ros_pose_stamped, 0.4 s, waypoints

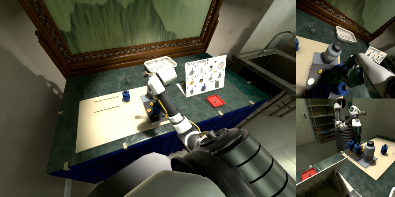R 437 -378 257, 0 0 -100, 74 -67 0, 14, tips 14 33 124, 24 61 125, 6 62 125, -10 43 56, -22 42 51. Base. Head -31 49. Camera 63 -45 745, 55 -34 -76, -52 -85 0
pose: {position: {x: 0.4373, y: -0.3777, z: 0.2572}, orientation: {x: 0.915, y: 0.403, z: 0.000, w: 0.001}}
gripper: {position: 0.0136}
thumb: {thumb_x: 0.0144, thumb_y: 0.0329, thumb_z: 0.1238}
index: {index_x: 0.0240, index_y: 0.0614, index_z: 0.1249}
middle: {middle_x: 0.0055, middle_y: 0.0616, middle_z: 0.1245}
ring: {ring_x: -0.0103, ring_y: 0.0428, ring_z: 0.0556}
little: {little_x: -0.0218, little_y: 0.0417, little_z: 0.0509}
base: {forward: 0.0000, left: 0.0000, turn_left: 0.000}
head: {pan: -0.550, tilt: 0.851}

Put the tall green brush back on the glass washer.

pose: {position: {x: 0.4356, y: -0.3789, z: 0.2547}, orientation: {x: 0.915, y: 0.403, z: 0.000, w: 0.001}}
gripper: {position: 0.0000}
thumb: {thumb_x: 0.0161, thumb_y: 0.0513, thumb_z: 0.1176}
index: {index_x: 0.0220, index_y: 0.0509, index_z: 0.1213}
middle: {middle_x: 0.0054, middle_y: 0.0527, middle_z: 0.1207}
ring: {ring_x: -0.0107, ring_y: 0.0423, ring_z: 0.0560}
little: {little_x: -0.0212, little_y: 0.0411, little_z: 0.0513}
base: {forward: 0.0000, left: -0.0001, turn_left: 0.000}
head: {pan: -0.548, tilt: 0.850}
